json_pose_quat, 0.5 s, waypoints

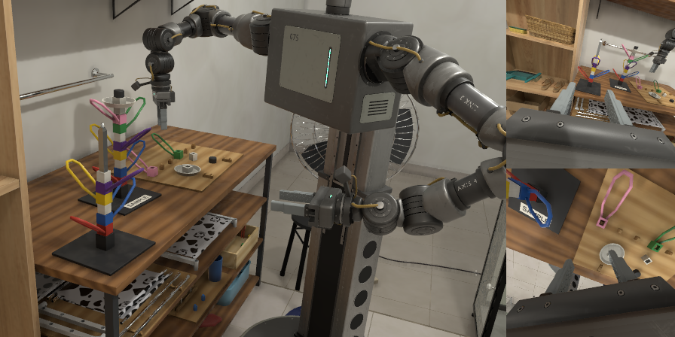R 273 -555 213, -2 8 -100, -31 -95 -7, 64. L 380 236 268, 57 -82 -8, -82 -57 0, 54. Base. Camera 1026 981 703, -57 -75 -35, -81 58 8
{"right": {"position": [0.273, -0.555, 0.213], "rotation": [0.040, -0.987, 0.155, 0.015], "gripper": 0.064}, "left": {"position": [0.380, 0.236, 0.268], "rotation": [0.312, 0.651, -0.340, 0.602], "gripper": 0.054}, "base": [0.000, 0.000, 0.000]}

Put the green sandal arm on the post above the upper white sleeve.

{"right": {"position": [0.197, -0.728, 0.135], "rotation": [0.027, -0.926, 0.371, 0.061]}, "left": {"position": [0.380, 0.236, 0.267]}}
